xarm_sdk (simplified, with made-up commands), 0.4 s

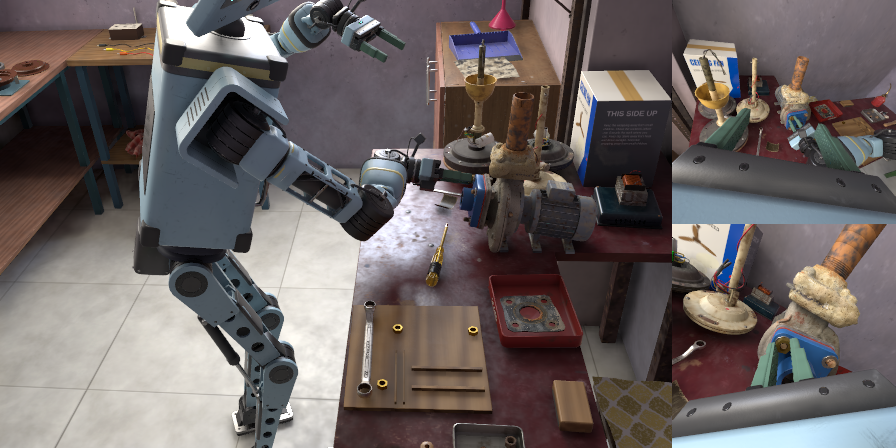R 608 -73 902, 91 -38 -16, -19 -71 68, 18. L 491 167 1180, 64 -67 -39, -72 -69 0, 90. Base. Camera -49 -1456 1773, 18 82 -55, 97 -25 -6
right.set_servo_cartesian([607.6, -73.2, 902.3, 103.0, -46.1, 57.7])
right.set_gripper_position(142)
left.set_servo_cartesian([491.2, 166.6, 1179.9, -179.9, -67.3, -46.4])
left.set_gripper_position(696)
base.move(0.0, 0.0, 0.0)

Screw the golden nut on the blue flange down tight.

right.set_servo_cartesian([608.2, -72.9, 903.1, 195.4, -81.0, -38.8])
right.set_gripper_position(104)
left.set_servo_cartesian([490.9, 166.6, 1180.2, -180.2, -67.3, -46.1])
